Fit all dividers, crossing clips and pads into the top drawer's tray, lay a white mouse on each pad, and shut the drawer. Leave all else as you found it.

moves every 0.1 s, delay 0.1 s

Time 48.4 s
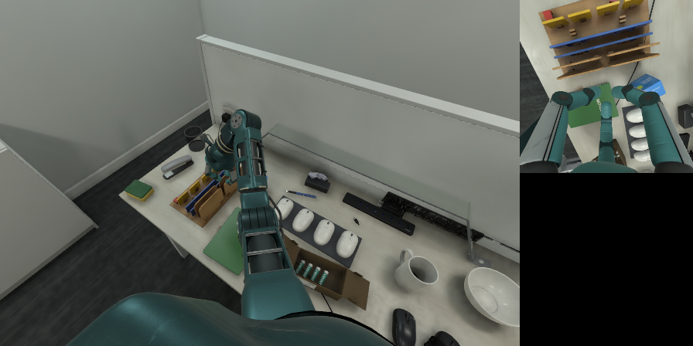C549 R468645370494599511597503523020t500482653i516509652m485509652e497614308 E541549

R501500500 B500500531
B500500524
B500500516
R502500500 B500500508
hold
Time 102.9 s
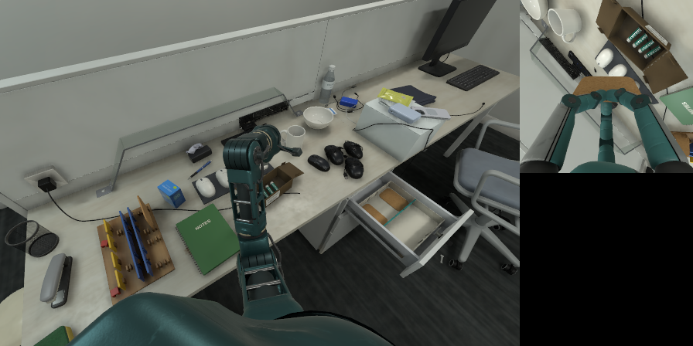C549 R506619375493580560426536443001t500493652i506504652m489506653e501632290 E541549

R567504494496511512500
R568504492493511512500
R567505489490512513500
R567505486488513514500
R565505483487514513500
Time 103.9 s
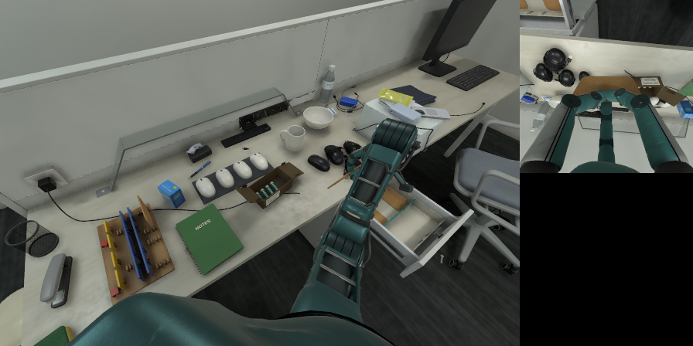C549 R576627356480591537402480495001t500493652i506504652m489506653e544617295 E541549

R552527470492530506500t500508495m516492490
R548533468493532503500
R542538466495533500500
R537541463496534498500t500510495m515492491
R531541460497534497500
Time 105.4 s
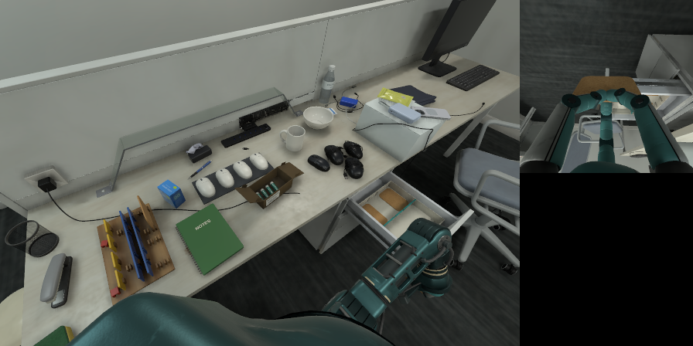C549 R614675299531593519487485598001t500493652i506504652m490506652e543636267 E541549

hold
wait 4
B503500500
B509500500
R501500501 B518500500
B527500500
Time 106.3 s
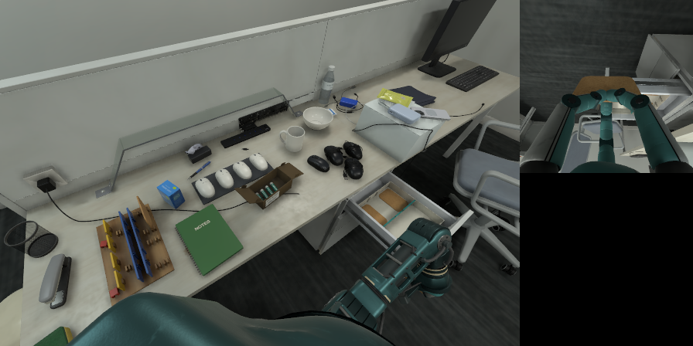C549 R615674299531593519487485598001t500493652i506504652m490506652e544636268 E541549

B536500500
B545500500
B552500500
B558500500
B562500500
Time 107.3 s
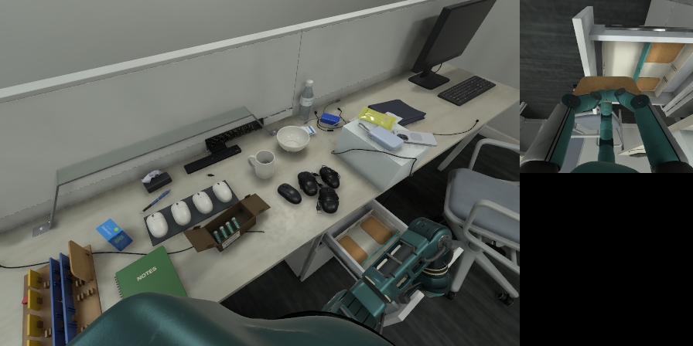C549 R614675299531593518487485598001t500493652i506504652m490506652e544636267 E541549

B565500500
B560500500
B555500500
B548500500
B540500500
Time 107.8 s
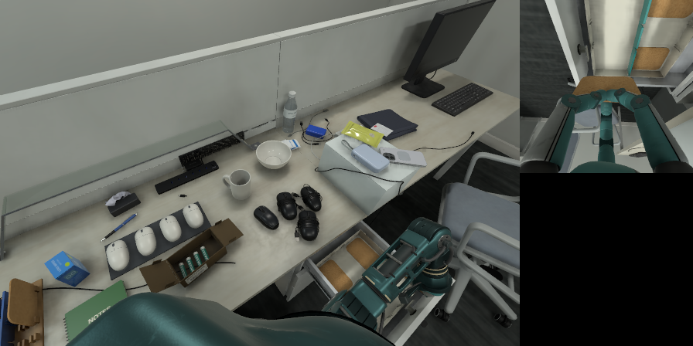C549 R614675299531593518487485598001t500493652i506504652m490506652e545636269 E541549

B532500500
B523500500
B514500500
hold
hold
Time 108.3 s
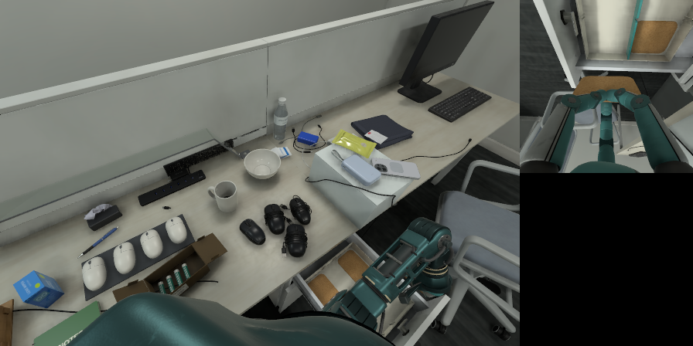C549 R614675299531593518487485598001t500493652i506504652m490506652e543636267 E541549

hold
hold
hold
R500514500499501501500
R499528498499502503500
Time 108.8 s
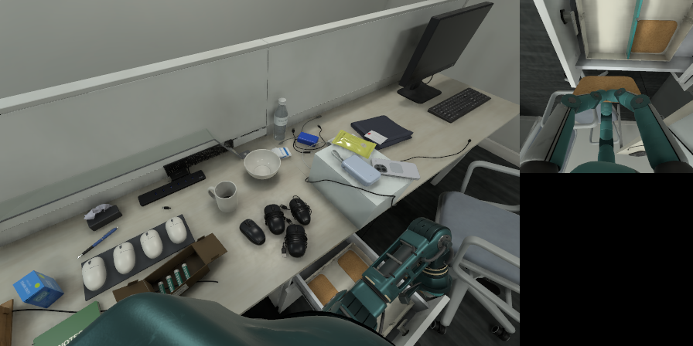C549 R614675299531593518487485598001t500493652i506504652m490506652e544636267 E541549

R499538498499502504500
R499540498499502503500
R499531499499502502500
R499518499
R499507500
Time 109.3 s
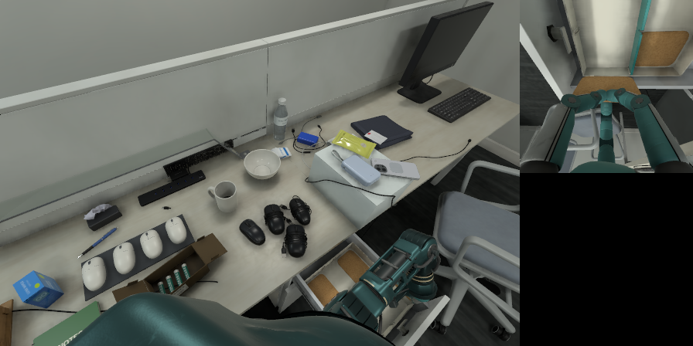C549 R614693298526595515492486599001t500493652i506504652m490506652e544635267 E541549

hold
hold
hold
R501505500500499499500
R502511500501498498500
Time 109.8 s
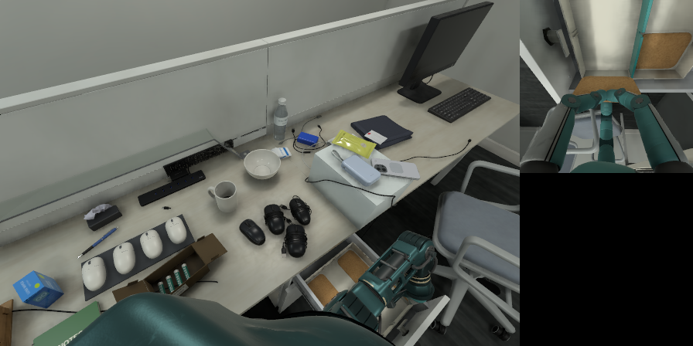C549 R614695298527595515491486599001t500493652i506504652m490506652e544636267 E541549

R503519501501498498500
R505524502501499498500
R504522503
R503517502t500509495i488493492m514492492
R502511502500500500500t500502498i495497496m507496495
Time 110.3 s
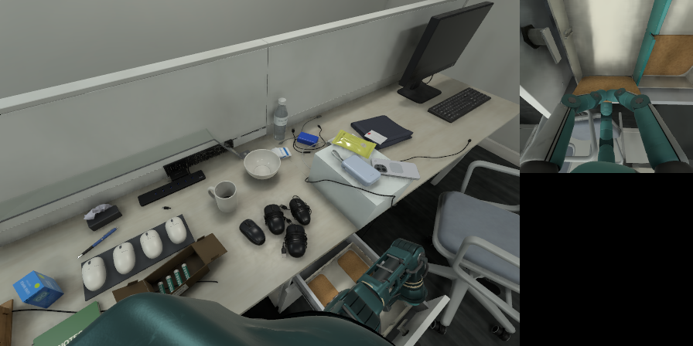C549 R615705299529594517489485598001t500493652i506504652m490506652e545635268 E541549

R502506501500500501500t500488500i509505499m495503498
R501502501499500503500t500483500i518511501m486508500
R502500502499500504500t500479501i520512502m485509501
R502499502499499504500t500486501i514508502
R500500501499499503500t500493501m495503501
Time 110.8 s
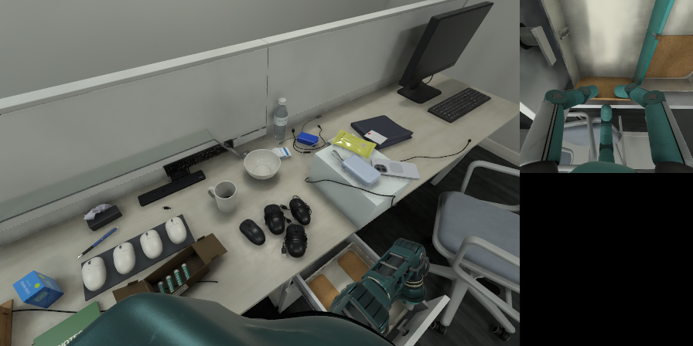C549 R616708300524596516489486598040t500472652i524514653m476514653e550631271 E541549

R496502498499500502500i501501500m499501500
R493505495499500502500
R490508493t500501500
R487510491
R487512491
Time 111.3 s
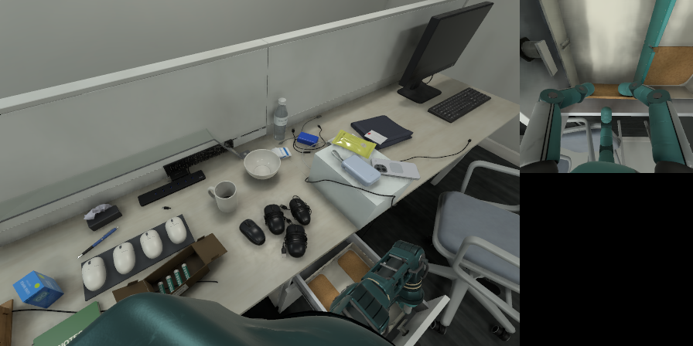C549 R613710297521597515490487599043t500470653i526515653m474515653e549632270 E541549

R488514492
R490516493
R491516494
R492517494
R493516495
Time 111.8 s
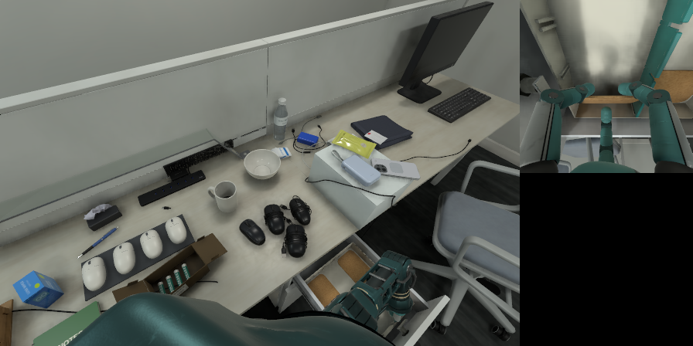C549 R607718293521597515489487599043t500471653i526515653m474515653e544636266 E541549

R492512495
R491507494
R492500494
R493491495
R495480497
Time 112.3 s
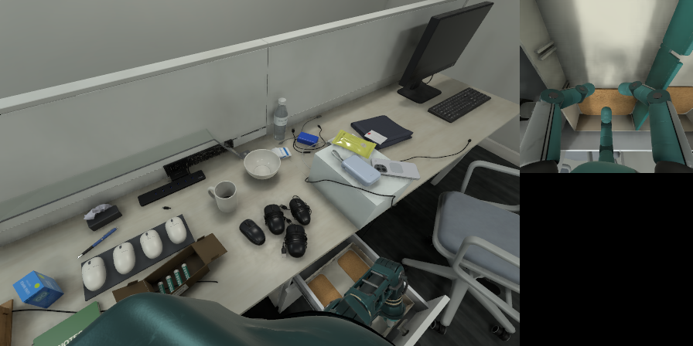C549 R603722290521597515490487599043t500471653i526515653m474515653e540639264 E541549

R498470499t500503500i497498500m503498500
R500460500t500509500i492496500m508496500
R500454500t500504500i497498500m503498500
R500457500t500505499i494496498m506496498
R500467500t500502500i498499500m502499500
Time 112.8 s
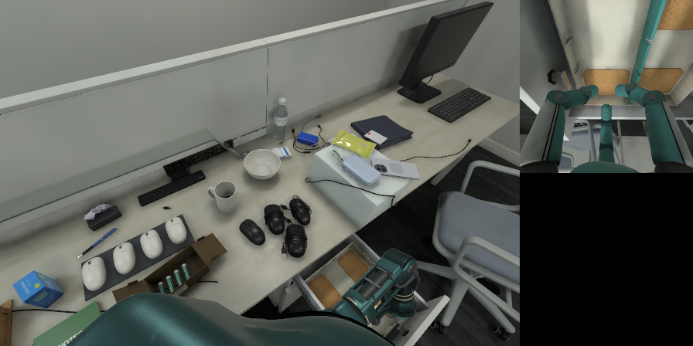C549 R602702290522597515490487599031t500477653i521512653m479512653e535642260 E541549

R500482500t500505500i496498500m504498500
Ri497498501m503498501
Rt500502499i498499499m502499499
Rt500506497i492495496m508495496
R500498502501499500500t500501499i498499499m502499499
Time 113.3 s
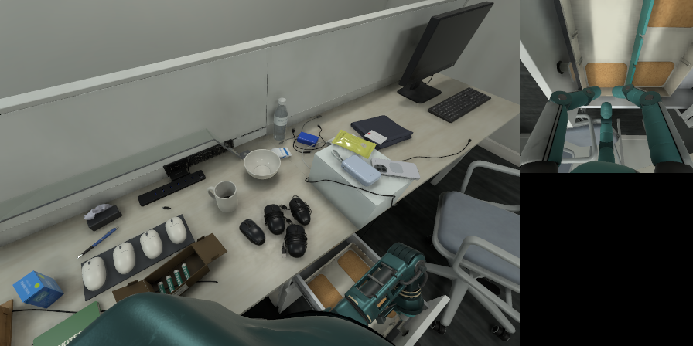C549 R602696290521597515489487599021t500482652i516509652m484509652e535642260 E541549

R496490510502494500500t500504499i494497498m506497498
R490481519504486501500t500506498i492495497m508495497
R483468530506477501500t500508497i490494495m510494495
R478457537508471500500t500496502i505503503m495503503
R476451538510468499500
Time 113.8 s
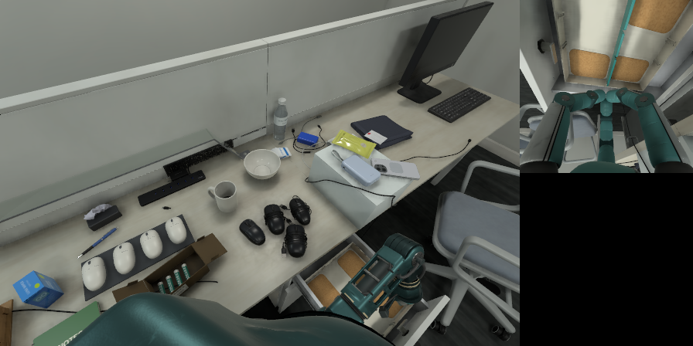C549 R597685300515595526465480592001t500490649i507504648m493504648e533642260 E541549

R475449536511468499500
R474448534512468498500
R473448533512468496500
R470451533511468495500
R466455535509467495500
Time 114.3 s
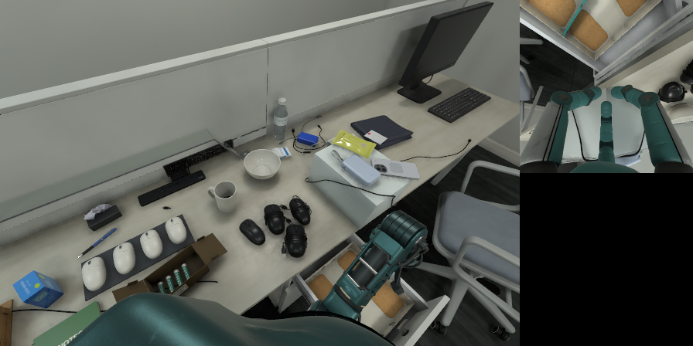C549 R580654322495586550416469545018t500482652i515509652m485509652e532641265 E541549

R462461538506467496500
R459469541503467496500
R456478546500467496500
R455486549497468496500
R454492551495468496500
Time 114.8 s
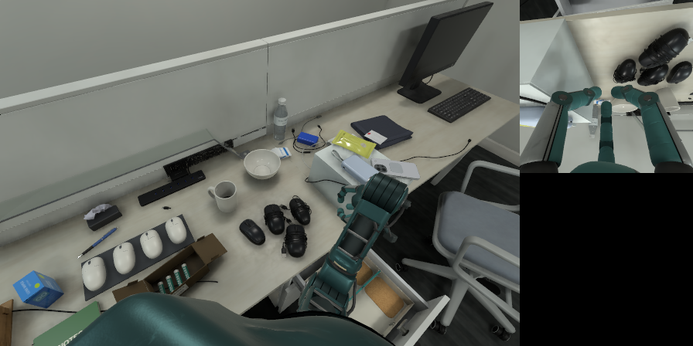C549 R559640342474586544404475492018t500482652i515509653m485509652e533636277 E541549

R454496551494469495500
R452497550493469493500
R450498549493469491500
R448498547495469490500
R446497544497470489500
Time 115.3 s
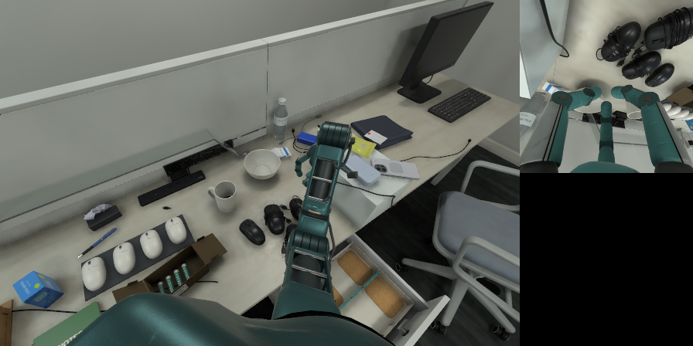C549 R530638370469594511425483436018t500482652i515509653m485509652e522620302 E541549

R443495541499470487500
R442494538500471486500
R441493535501471485500
R442493531502473486500
R453494523503478489500
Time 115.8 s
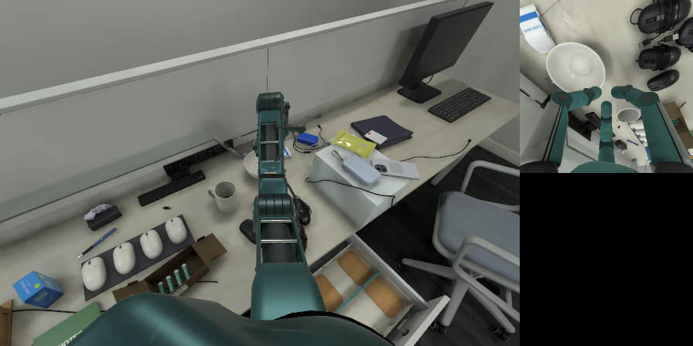C549 R499634390492600498467496406018t500482652i515509653m485509652e502604314 E541549

R468495515503485492500
R485498507502493496500
hold
hold
hold
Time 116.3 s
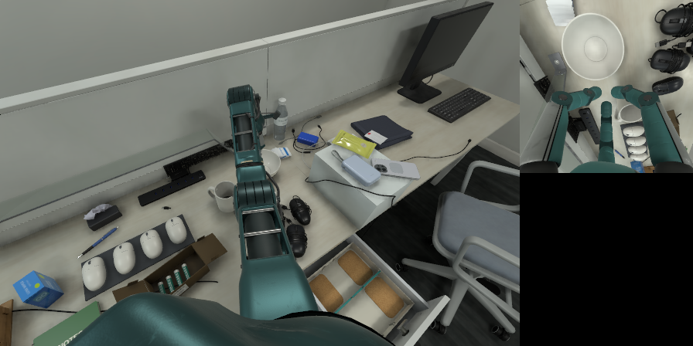C549 R490633394500600500480500402018t500482652i515509653m485509652e496600316 E541549

hold
hold
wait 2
B500500502
B500500507
B500500515
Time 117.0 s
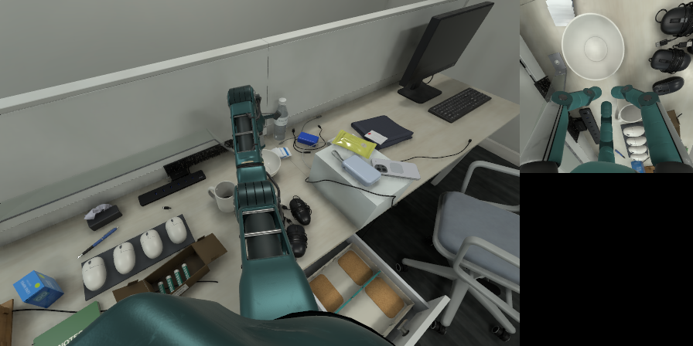C549 R490633394500600500480500402018t500482652i515509653m485509652e496601316 E541549

B500500524
R499500500 B500500532
B500500538
R499500500 B500500545
B500500552
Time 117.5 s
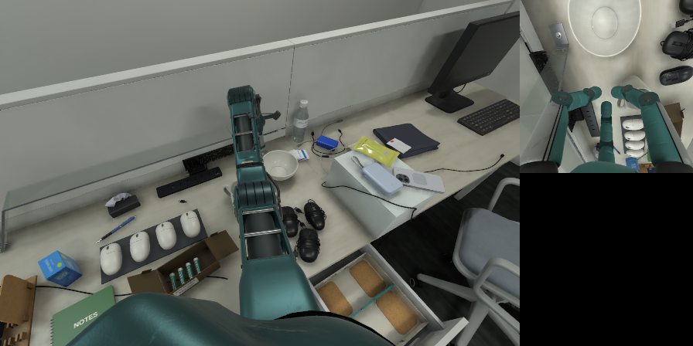C549 R490633394500600500480500402018t500482652i515509653m485509652e496601316 E541549

B500500558
R499500500 B500500563
B500500569
R499499499500499500500 B500500573
B500500577
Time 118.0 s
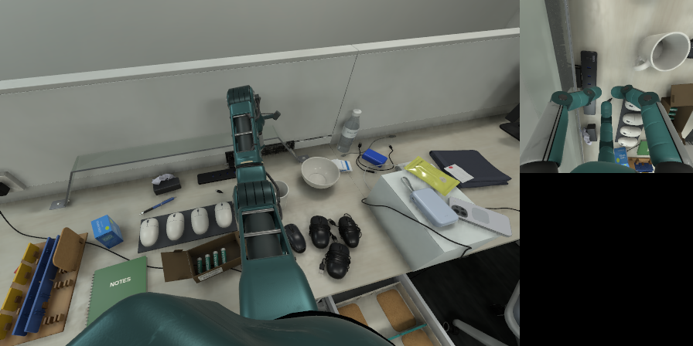C549 R490633393500600500481500402018t500482652i515509653m485509652e496601316 E541549

B500500580
R500500500 B500500582
B500500583
B500500583
B500500583
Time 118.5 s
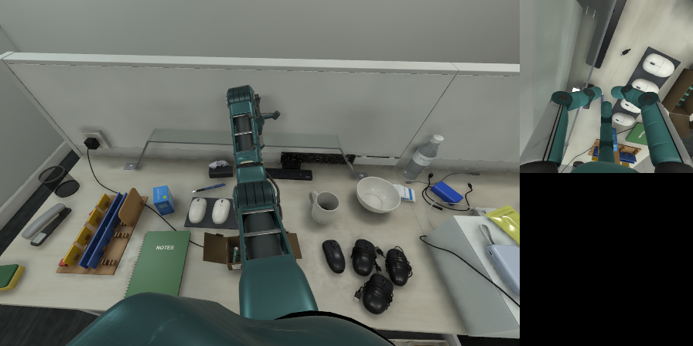C549 R490633393500600500481500402018t500482652i515509653m485509652e498601316 E541549

B500500583
B500500582
B500500579
B500500576
B500500571
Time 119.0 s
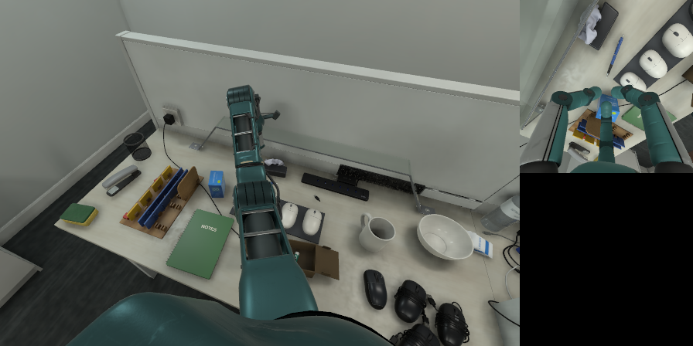C549 R490633393500600500481500402018t500482652i515509653m485509652e498600316 E541549

B500500567
B500500562
B500500556
R501500500 B500500550
B500500543
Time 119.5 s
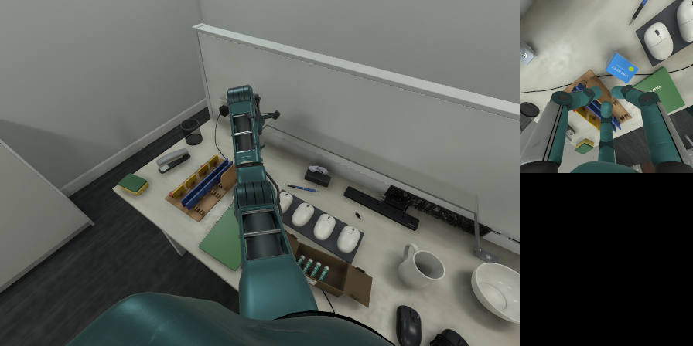C549 R490633393500600500481500402018t500482652i515509653m485509652e497601316 E541549

B500500536
R501500500 B500500529
B500500521
R501500500500501500500 B500500513
R502500500
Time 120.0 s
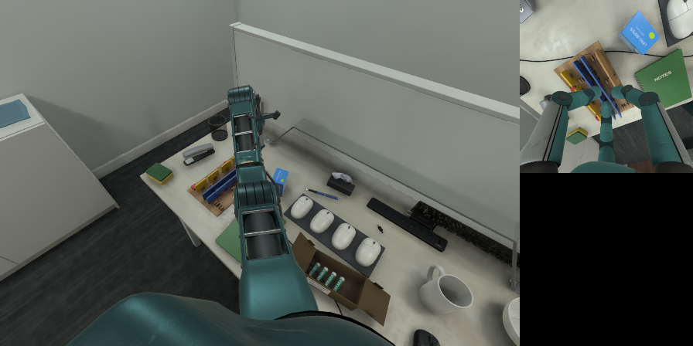C549 R490633394500600500481500402018t500482652i515509653m485509652e496601316 E541549

hold
hold
hold
hold
R503502500
R506505500
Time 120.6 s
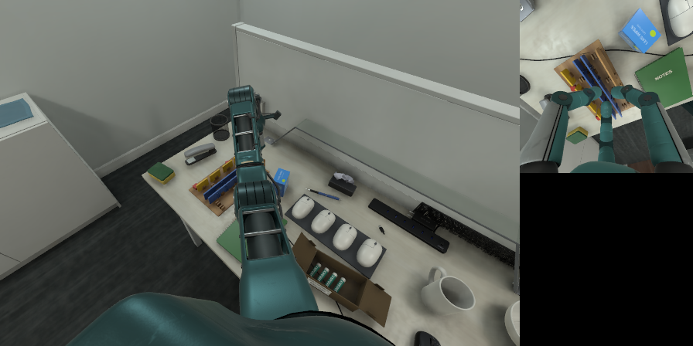C549 R491634394500600500480500402018t500482652i515509653m485509652e496601316 E541549

R505509500500501500500
R503512500
R501512500
R500510500
hold
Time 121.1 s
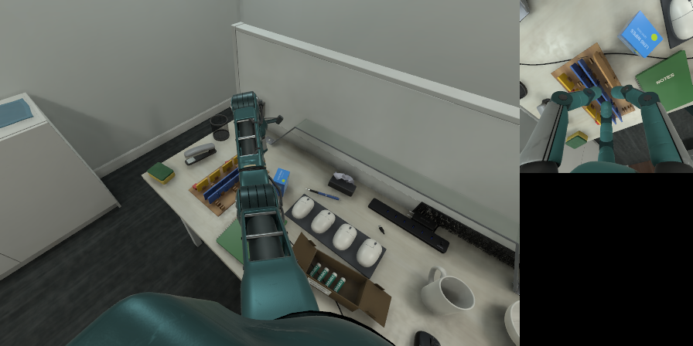C549 R493639394500600500479500402018t500482652i515509653m485509652e497603315 E541549

hold
hold
R500500499
R500502499
R500509500
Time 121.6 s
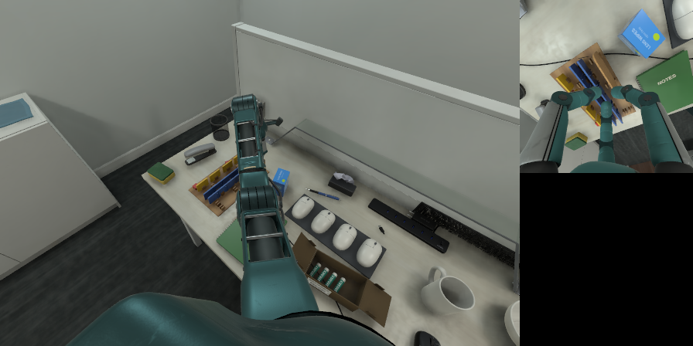C549 R492640394500600500479500402018t500482652i515509653m485509652e497604314 E541549

R500518500
R501524499
R501526499500499499500
R500522500
R500516500501500500500
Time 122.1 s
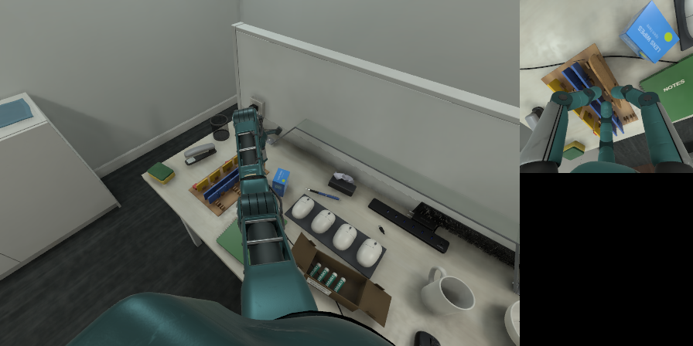C549 R493650393501600500480500402018t500482652i515509653m485509652e497607313 E541549

R500511500
R500507500
R500504500
hold
hold
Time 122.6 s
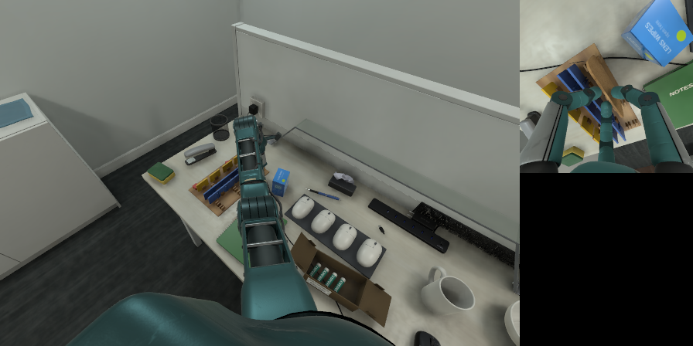C549 R493655394500600500480500402018t500482652i515509653m485509652e497609311 E541549

Rt500502500i497499500m502499500
Rt500505500i496497500m504497500
hold
Rt500505500i495497500m505497500
Rt500505500i495497500m505497500
Ri499500500m505497500
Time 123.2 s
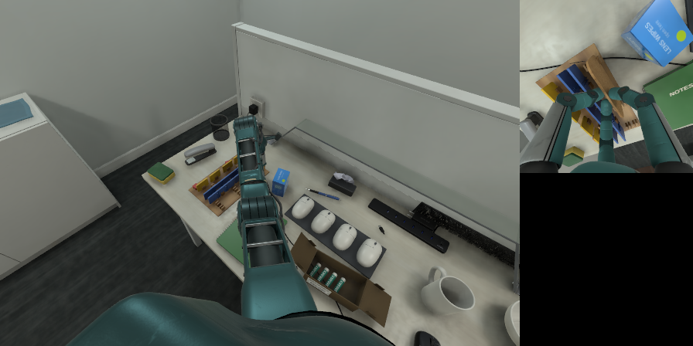C549 R493655393500600500480501402008t500488652i511506653m489506653e497609311 E541549

Rt500505500m500500499
Rt500506500
Rt500501499i496498498m503498498
Rt500504497i490494495m509495496
Rt500507495i485491492m514492494
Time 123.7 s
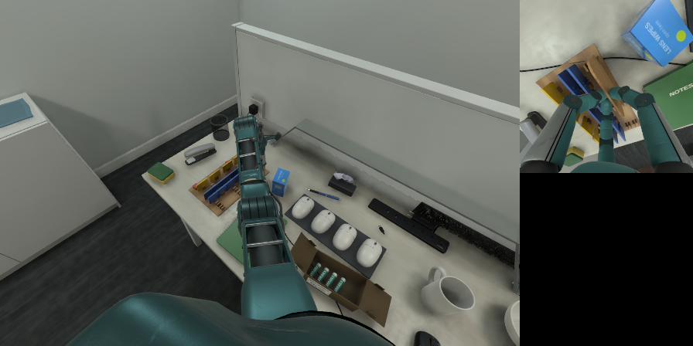C549 R493655393500600500480501402004t500492653i512507653m492505652e497609311 E541549

Rt500510494i483490490m514492492
R500499500
R500496500i484491491
R500493500m513492492
R500489500
R500484500
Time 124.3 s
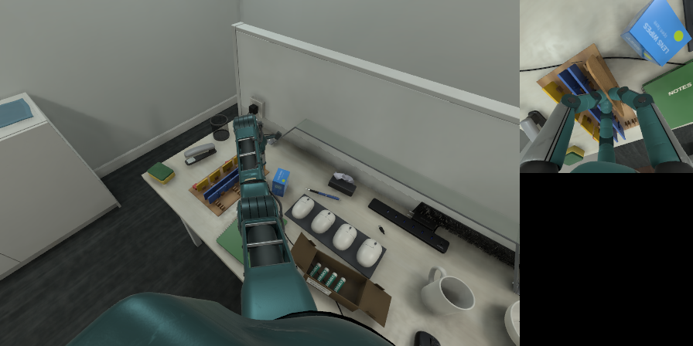C549 R493654393500600500480500402001t500493652i510506653m494503652e497608312 E541549

R500478500
R500471500
R500463500
R500459500
R500464500
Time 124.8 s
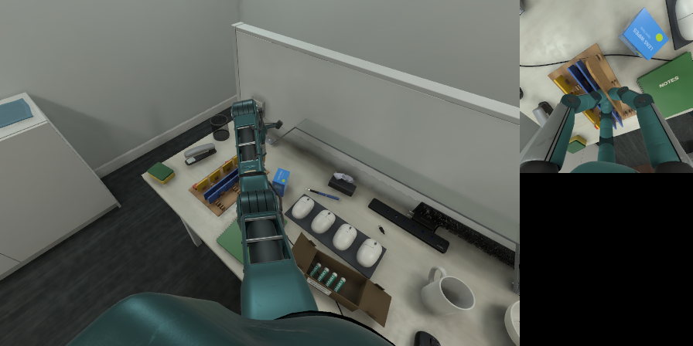C549 R493638393500600501480501402001t500493652i510506653m494503652e497602315 E541549

R500475500
R500487500
hold
hold
hold
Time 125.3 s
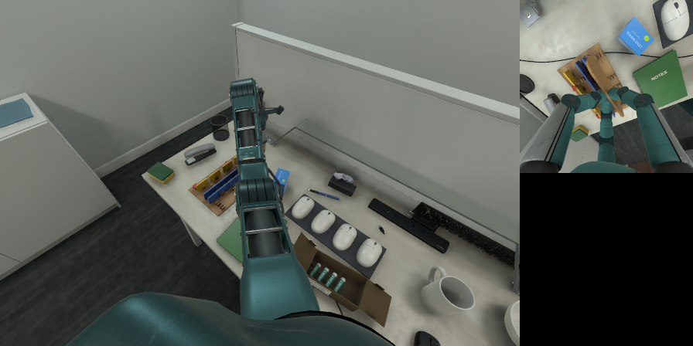C549 R493629393500600500480501402001t500493652i510506653m494503652e497599317 E541549

hold
hold
R499500500
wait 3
R500495500
R500490499
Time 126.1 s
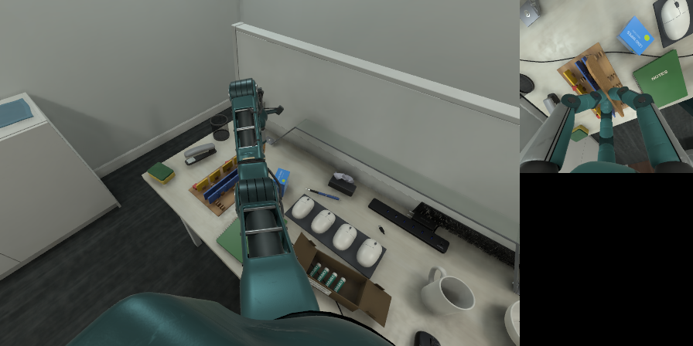C549 R492628393500600500480500402001t500493652i510506653m494503652e496599317 E541549

R500488500
R500489500
R501493500
hold
R500500500
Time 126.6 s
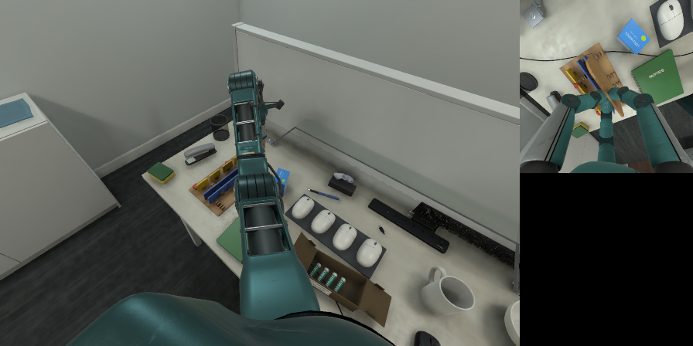C549 R492624393500600500480501402001t500493652i510506653m494503652e496596318 E541549

hold
hold
B500500497
B500500490
B500500480
R502500500 B500500472
